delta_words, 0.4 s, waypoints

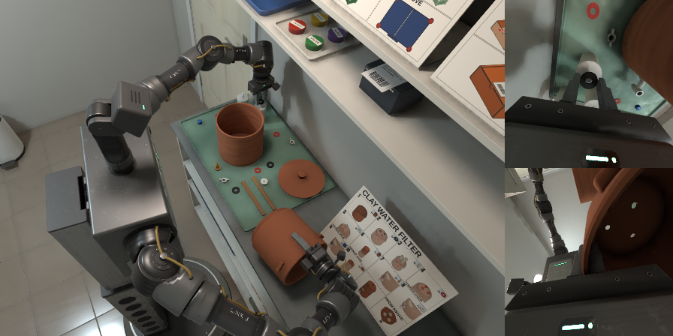R 151 1113 518, -60 8 80, 5 100 -6, 8. L 49 1174 1222, 0 100 0, -83 0 -55, 31. Base. Camera 1317, 1 81 58, 100 -1 0

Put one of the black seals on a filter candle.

R left 1 up 3 tipaway 0 close 8 L down 9 tipaway 0 close 2 B500500500
